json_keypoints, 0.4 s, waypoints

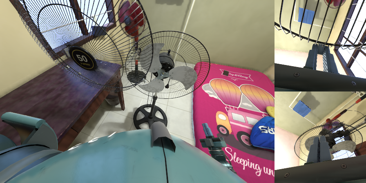R 416 -362 660, 95 26 19, 4 50 -87, 3. L 441 286 1333, 100 -5 0, 5 100 0, 14. Base. Head 11 49. Camera 106 16 1245, 65 13 -75, 20 -98 0
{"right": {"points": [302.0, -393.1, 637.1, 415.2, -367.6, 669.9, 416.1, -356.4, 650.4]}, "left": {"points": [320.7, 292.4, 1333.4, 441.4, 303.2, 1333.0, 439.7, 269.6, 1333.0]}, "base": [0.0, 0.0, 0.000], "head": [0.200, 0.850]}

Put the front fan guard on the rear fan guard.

{"right": {"points": [302.1, -393.2, 637.3, 415.2, -368.7, 671.7, 416.2, -355.6, 649.0]}, "left": {"points": [299.4, 150.0, 1296.5, 419.8, 155.5, 1298.1, 418.6, 131.7, 1297.9]}, "base": [0.0, 0.2, 0.000], "head": [0.201, 0.847]}
